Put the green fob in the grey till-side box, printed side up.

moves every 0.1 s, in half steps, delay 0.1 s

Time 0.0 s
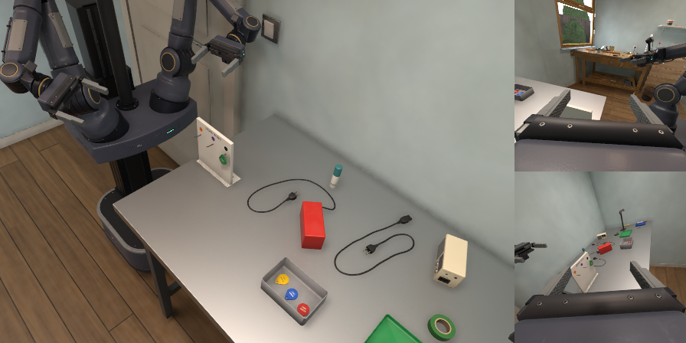C546 R401654456595517475472523407110e338610541 L471650509447520417415499553110e448604603

hold
B500499502
B499495506
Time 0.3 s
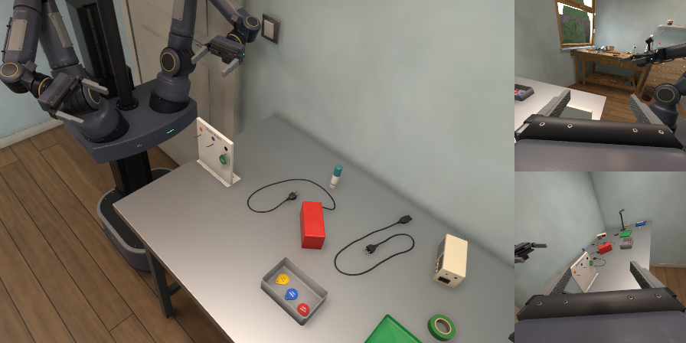C546 R401654456595517475472523407110e338610541 L471650509447520417415499553110e448604603

B497489511
R496500499 B496483517
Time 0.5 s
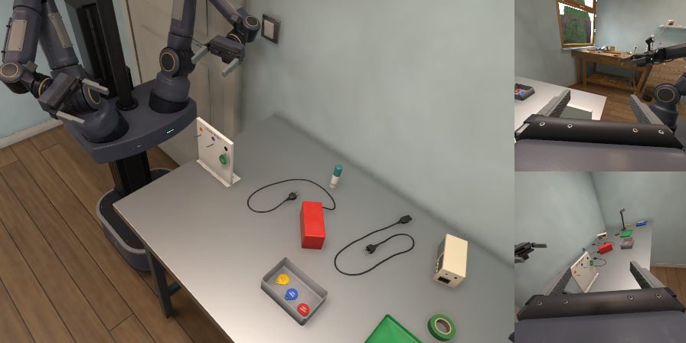C546 R401654456596517477473523406110e337610539 L471650510449519416415499552110e445604603

B496478523
B495473528
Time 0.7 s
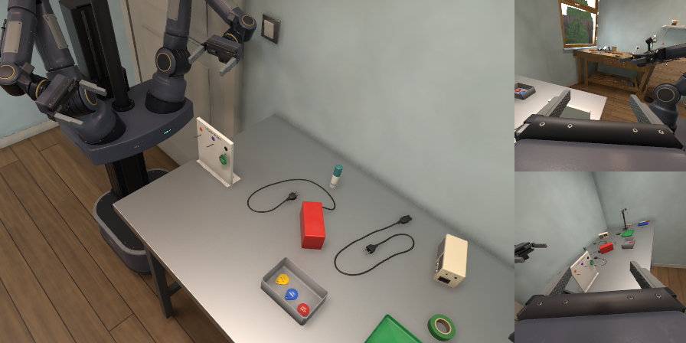C546 R400654454596517479475523406110e335610537 L469650510451519415413499550110e443604603

B494469533
B493463539
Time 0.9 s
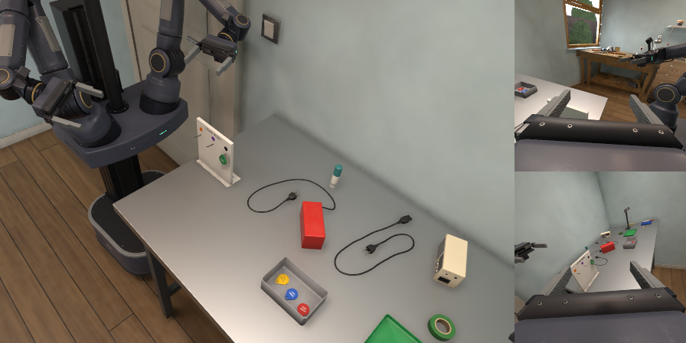C546 R400654451597517483480523405110e331610532 L465650510455519413411499546110e436604602

L496498499 B492459544
B491455548
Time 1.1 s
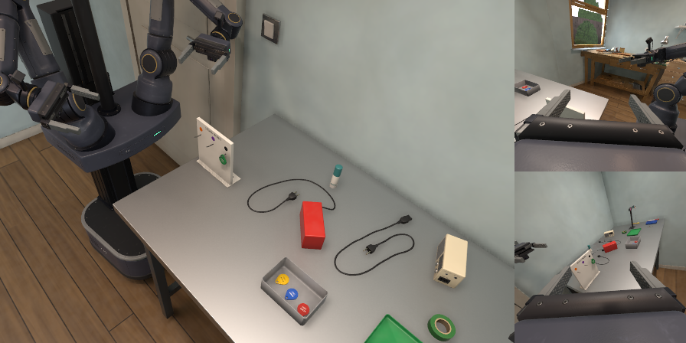C546 R399654446598517491487523404110e323610519 L459650510462519410408499539110e421604599

B491450552
B491446556
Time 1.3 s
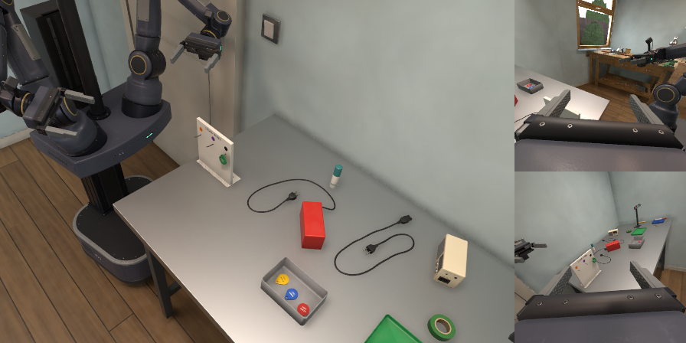C546 R398654443598517497493523403110e320610514 L455649510467519408406499533110e415604597

B490442561
B489439564
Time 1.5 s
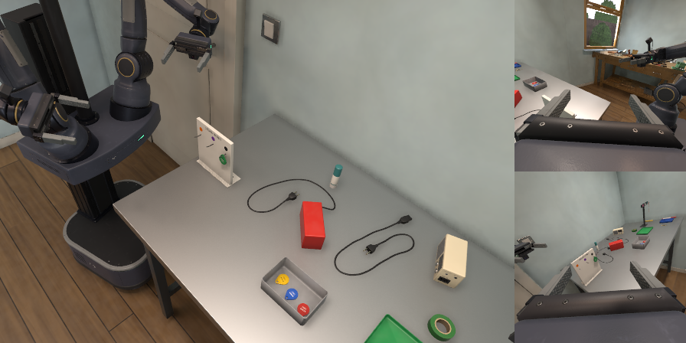C546 R398654436598517508504523403110e311610495 L447649509478519405403499523110e394604590

B489435568
B489433570
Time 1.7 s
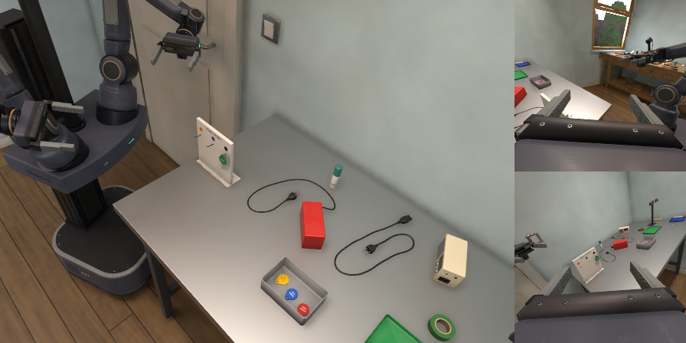C546 R398654430597517518514523404110e305610479 L439649507487519403401499513110e378604582

B489432572
B489429575
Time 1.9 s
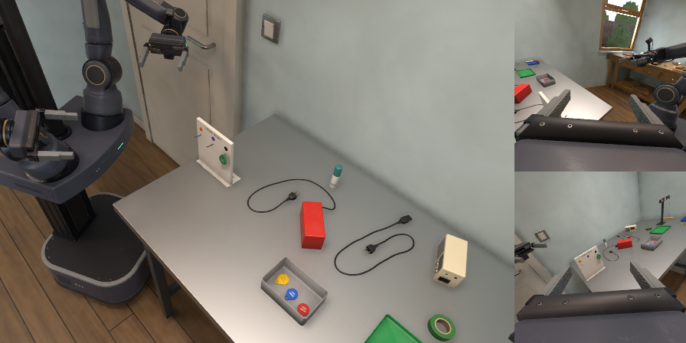C546 R398654425595517525521523405110e303610471 L433649505495519402400499505110e371604578

B489428575
B489428575
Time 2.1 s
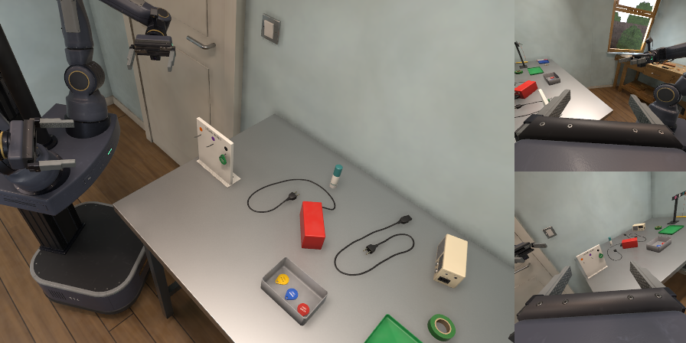C546 R400654416591517538534523409110e300610445 L424649501509519402400499491110e349604561

B488425579
B488427577
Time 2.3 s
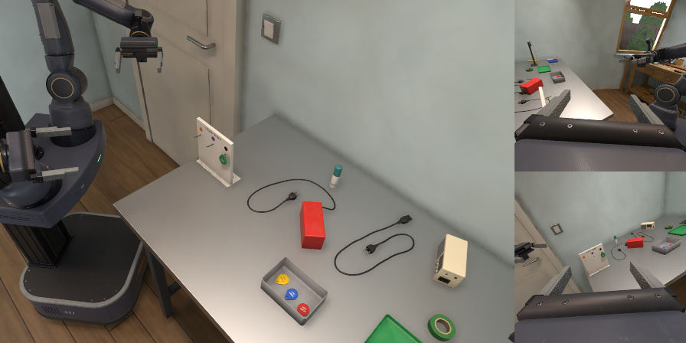C546 R403654409585517549545523414110e300610425 L417649496520519404402499479110e335604547

B488426578
B489427576
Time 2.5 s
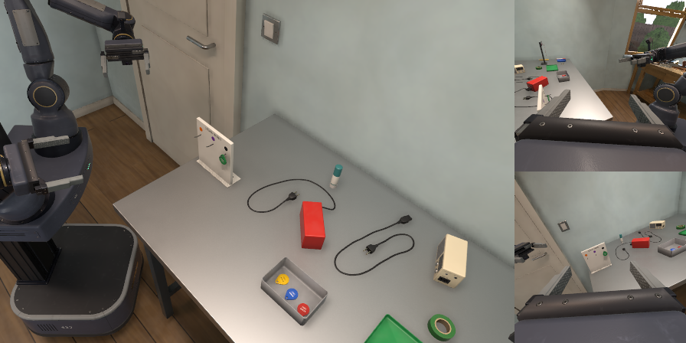C546 R406654404581517556552523418110e301610416 L411649492529519406404499470110e328604539

B489427576
B489429575
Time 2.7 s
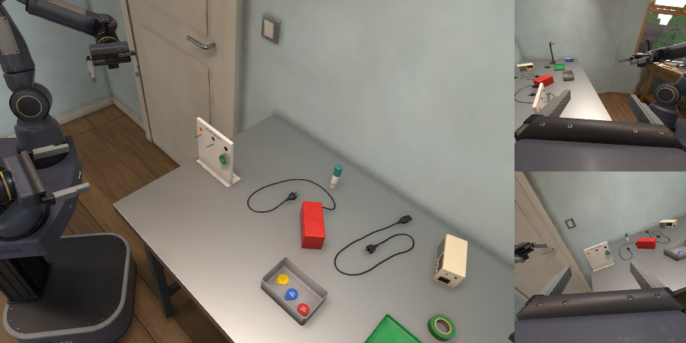C546 R411654397572517567564523426110e307610389 L404649484542519411410499457110e312604515

B489432572
B489435569
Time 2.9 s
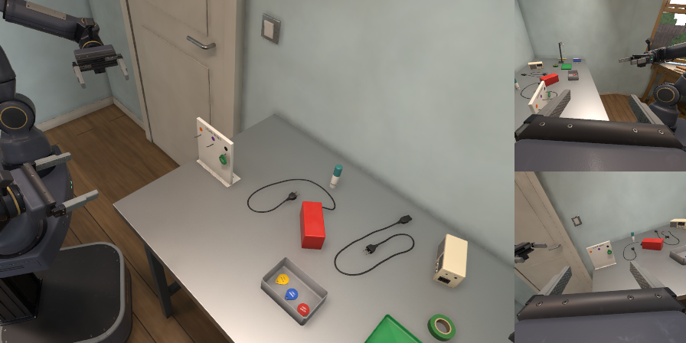C546 R416654391564517575571523434110e313610372 L399649478551520417415499447110e305604498

B489436567
B490439564
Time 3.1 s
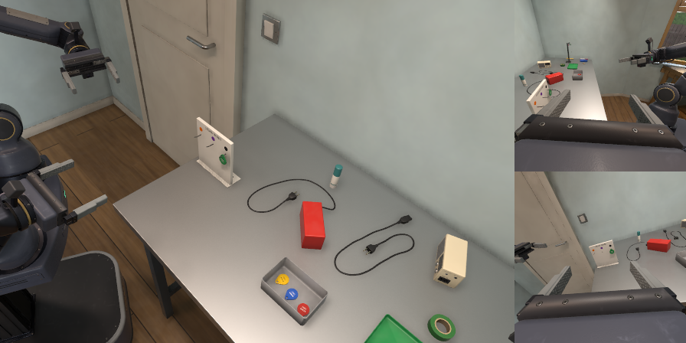C546 R419654388558517580576523440110e316610365 L396649473558519421419499441110e302604490

B491443560
B491446557
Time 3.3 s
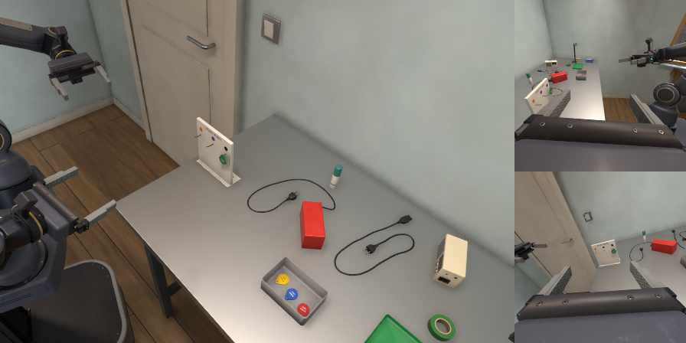C546 R424654384550517585582523447110e324610351 L393649467565520427425499434110e297604474

B491450553
B491455547
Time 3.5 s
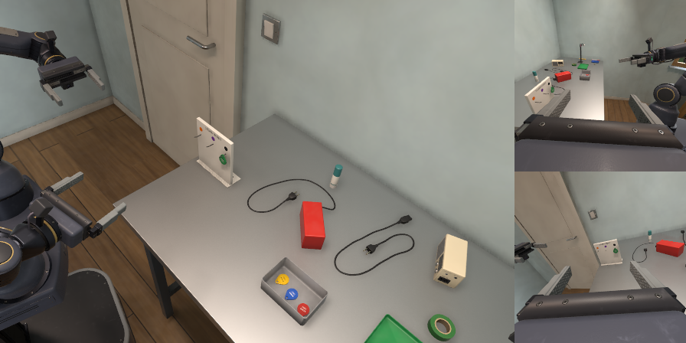C546 R430654381541517589587523456110e336610335 L390649459572520434433499426110e294604453

B492459542
B493464537
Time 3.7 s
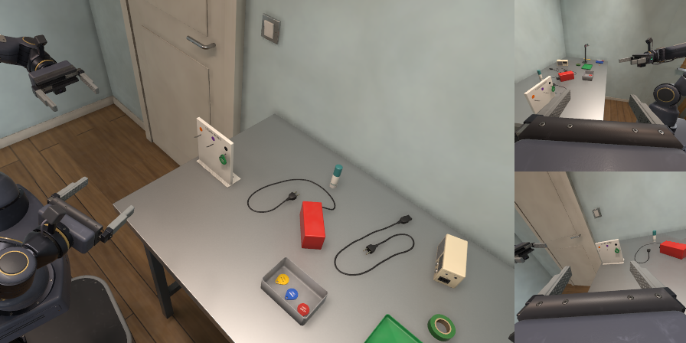C546 R434654379535517592589523461110e343610326 L389649455576520439438499422110e293604442

B494469533
B495474528
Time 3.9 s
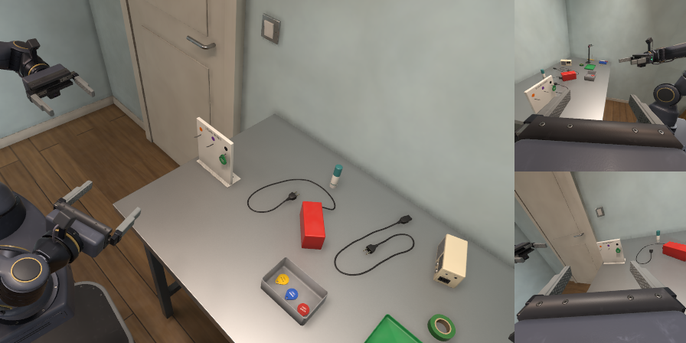C546 R437654377531517594591523466110e348610321 L388649451579520443442499419110e293604434

B496479523
B497485517
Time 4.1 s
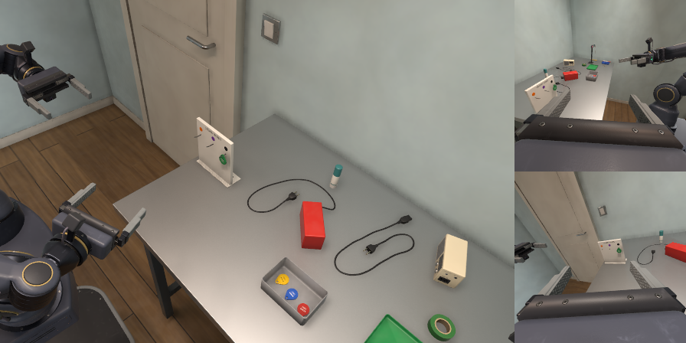C546 R438654377528517594592523469110e351610318 L388649449581520445444499417110e293604431

B498490511
hold
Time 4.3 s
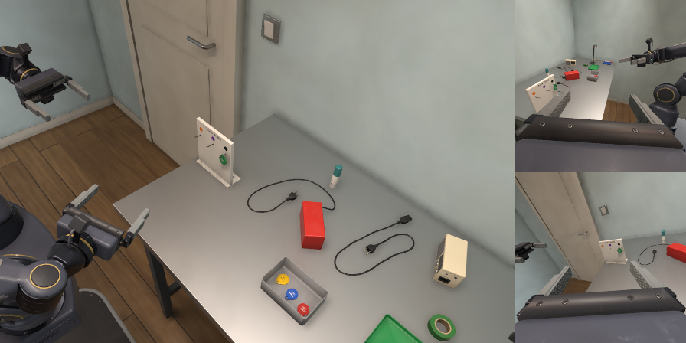C546 R440654377525517595593523471110e355610315 L387649447582520447446499416110e293604425

hold
hold
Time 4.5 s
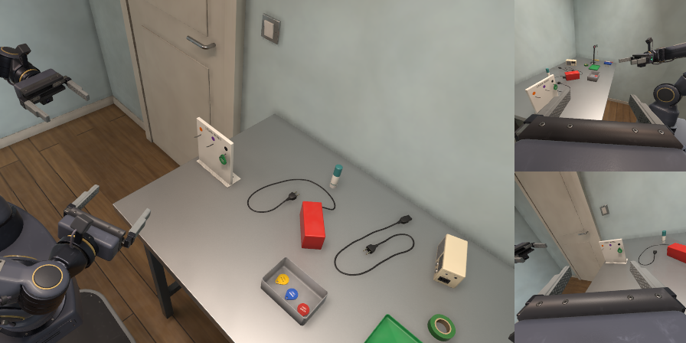C546 R440654377525517595593523471110e355610315 L387649447583520447446499416110e293604425

hold
hold
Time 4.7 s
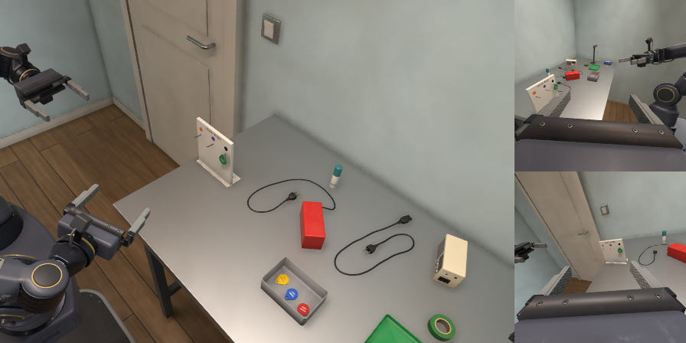C546 R440654377525517595593523471110e355610315 L387650448583519447446499416110e293604425

R504508510494498503500
R510516524487496504500
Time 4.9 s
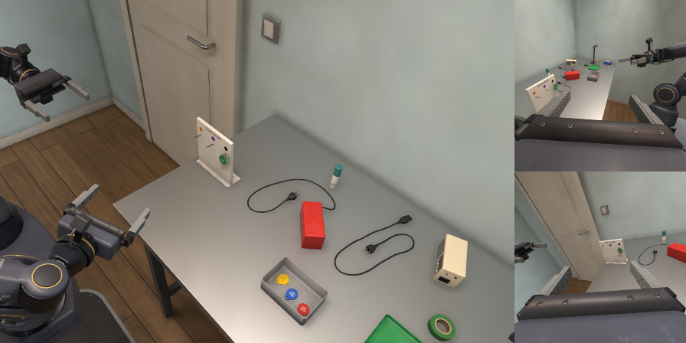C546 R440655378525519595593523471110e356610315 L387649447583519447446499416110e293604425

R519528544479496507500
R525536560472496506500
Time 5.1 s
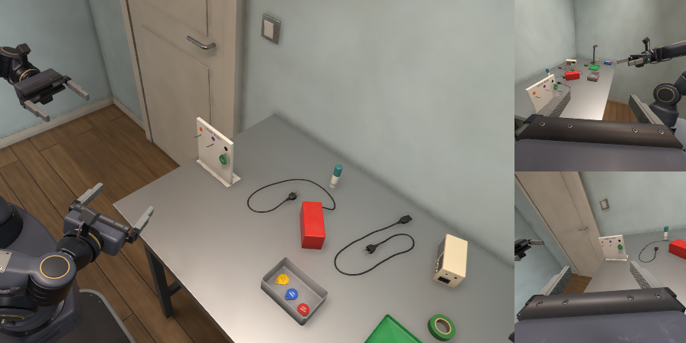C546 R442658382522527594593524471110e360608315 L387649448583519447446499416110e293604425

R530542576468498505500
R534548586466502501489
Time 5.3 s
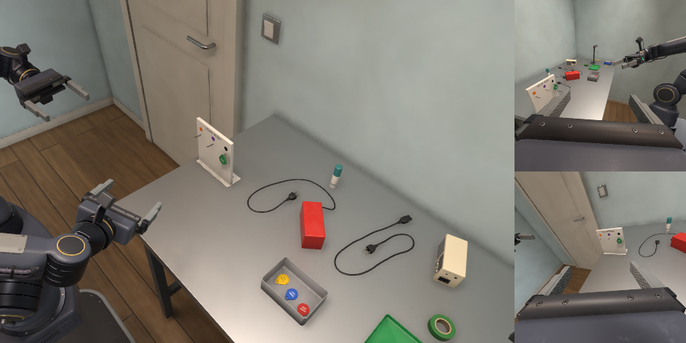C546 R444661388521535591593522470110e363607315 L387650448583519447446499416110e293604425

R537550588469508495500
R538548587473512491477
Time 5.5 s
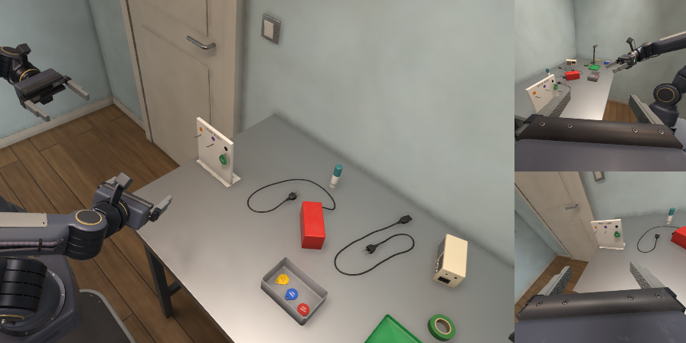C546 R449668400523548584592517465110e376604315 L387650448583520447446499416110e293604425

R540546586480514486500
R540542583486516483500
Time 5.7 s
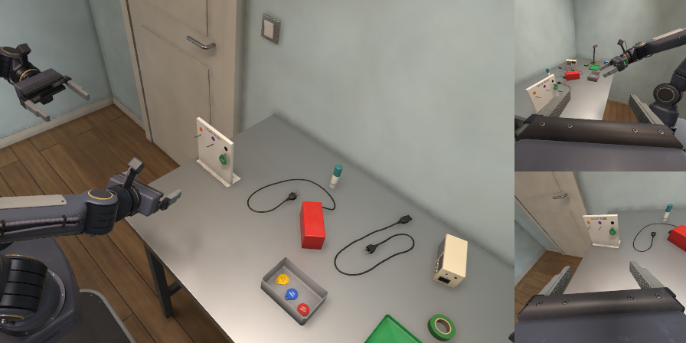C546 R454673410530554579591509460094e388603316 L387650448583519447446499416110e293604425

R523524548494510489500
R507506515500504494500e537506494
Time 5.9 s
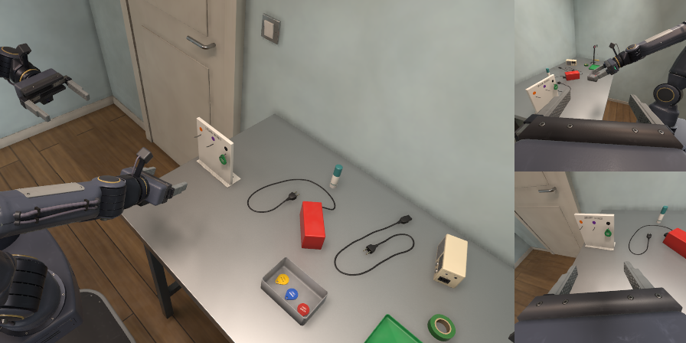C546 R456676415534555576590505456087e395603317 L387650448583520447446499416110e293604425

Re514506488
hold
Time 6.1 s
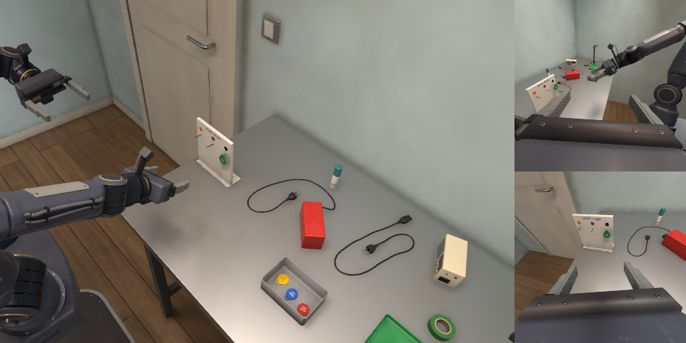C546 R457676416536554576589503455087e400604315 L387650448583520447446499416110e293604425

Re508502494
hold
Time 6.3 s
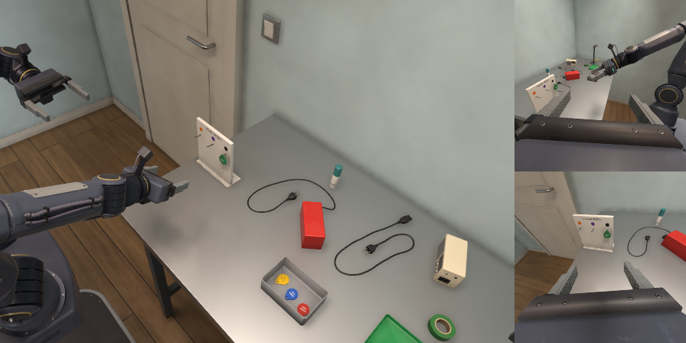C546 R457677416536554576589503455087e400604315 L387649448583519447446499416110e293604425

Re508504491
hold
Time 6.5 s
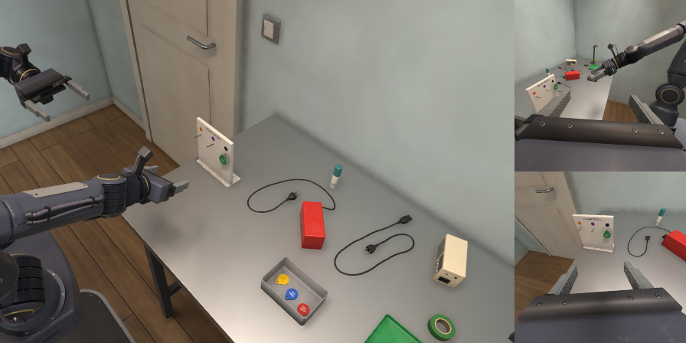C546 R457677416536554576589503455087e401604314 L387650448583519447446499416110e293604425

hold
Re507502496
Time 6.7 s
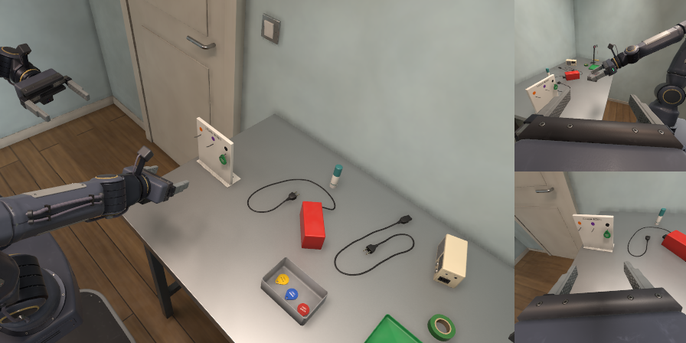C546 R457677416536554576589503455087e401604314 L387650448583520447446499416110e293604425

R510510518500504494489
R528528555501512487500
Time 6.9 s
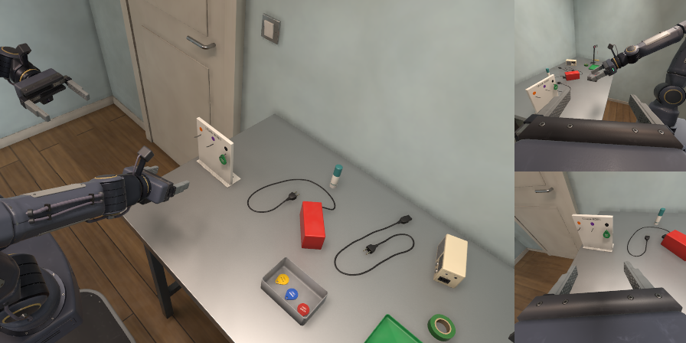C546 R457677416536554576589503455087e402604313 L387649448583519447446499416110e293604425

R544544578505518480477e591504599
R547546587514518477500
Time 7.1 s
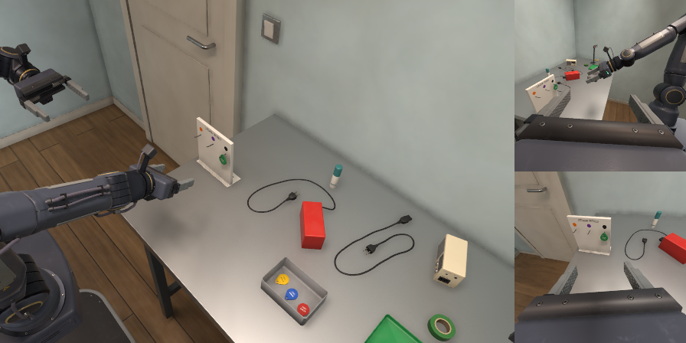C546 R463682426546550573586497448074e414605325 L387650448583520447446499416110e293604425

R542542586521516476481
R544542576525516477500
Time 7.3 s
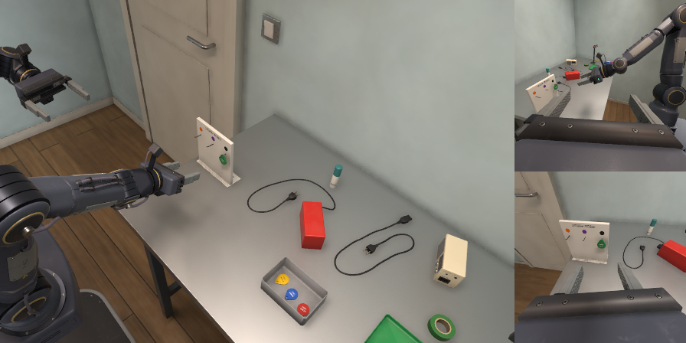C546 R468687435554541573582493443055e424608338 L387650448583520447446499416110e293604425

R542542569529516478500
R541538559532514481500
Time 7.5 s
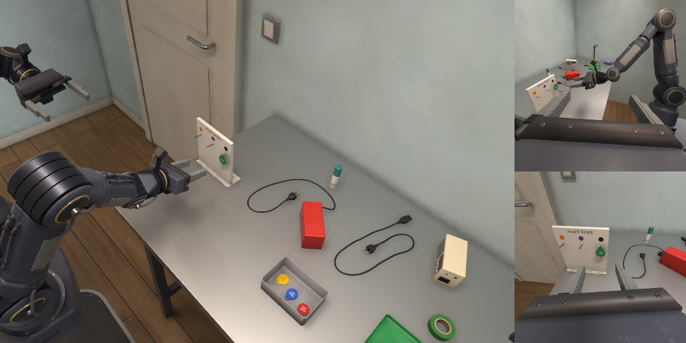C546 R471691441560532574579492439055e430611344 L387650448583520447446499416110e293604425

R536536549532512484500
R532534539531510485500
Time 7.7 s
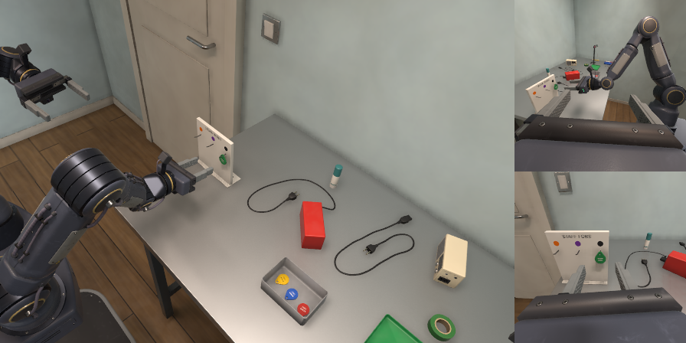C546 R476696449566516573575496434055e442622360 L387650448583520447446499416110e293604425

R525526529525508485500
R516518518518506490500
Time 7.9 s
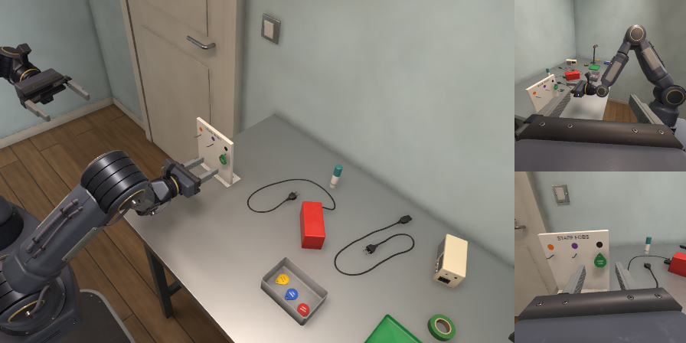C546 R479699452569506572573498431055e447630367 L387650448583520447446499416110e293604425

R509510508511504494500
R503504500
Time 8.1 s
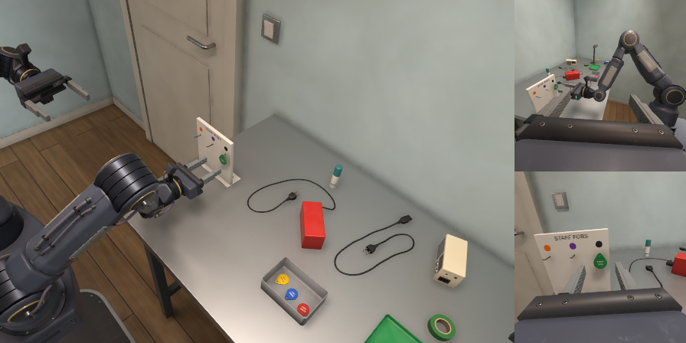C546 R480700454570501572572500430055e449634370 L387650448583520447446499416110e293604425

hold
hold
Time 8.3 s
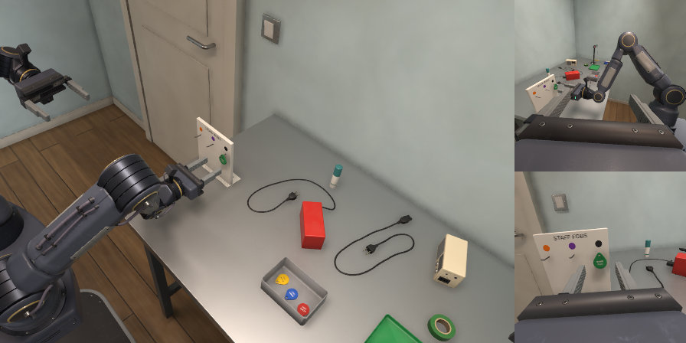C546 R481700454570500571571500430055e449634371 L387650448583520447446499416110e293604425

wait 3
R499496496
hold
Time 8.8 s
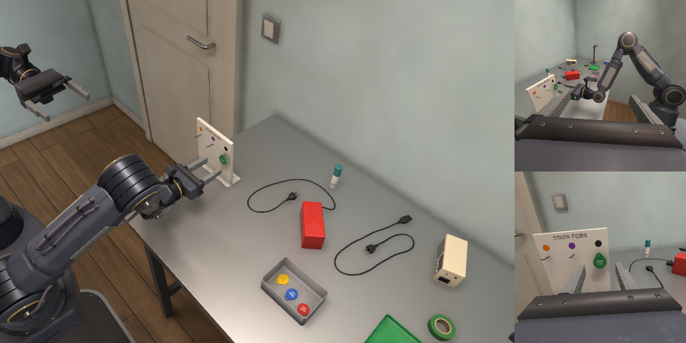C546 R481701454570500571571500430055e449634370 L387650448583519447446499416110e293604425

hold
hold
R507500510500500500496e497502509
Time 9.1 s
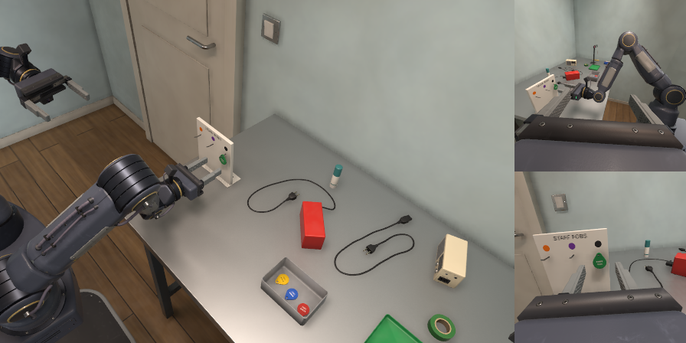C546 R480700453570500571571500430055e449634370 L387650448583519447446499416110e293604425

R517500520500500500490e499506513
R523500528e502512513
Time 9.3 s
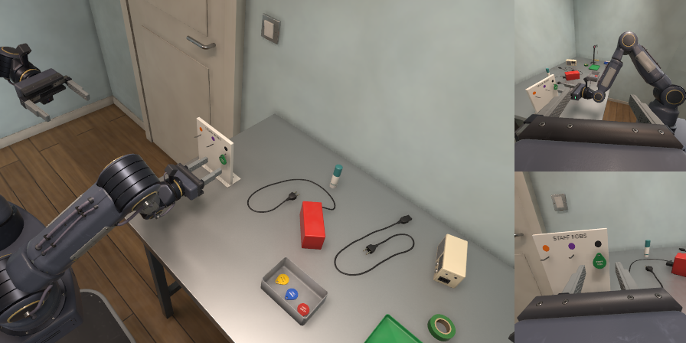C546 R481700454570500571571500430055e448634371 L387650448583520447446499416110e293604425

R526500531500498500487e504514513
R524500526
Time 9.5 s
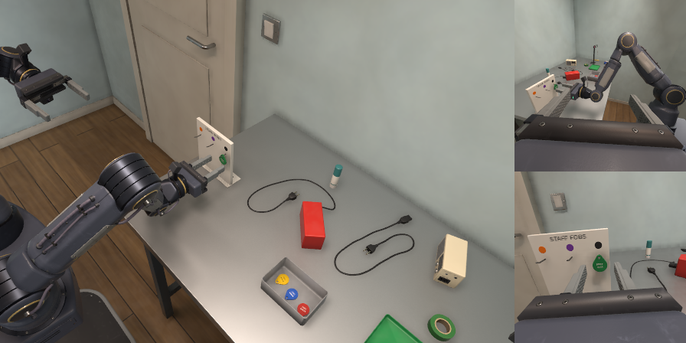C546 R485701458570500571571500430042e449636373 L387650448583520447446499416110e293604425

R519498518
R509500508
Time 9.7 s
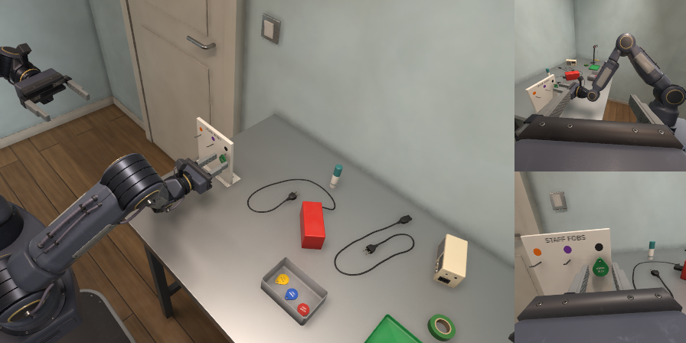C546 R487701461570500572572500430042e449637373 L387650448583520447446499416110e293604425

hold
hold
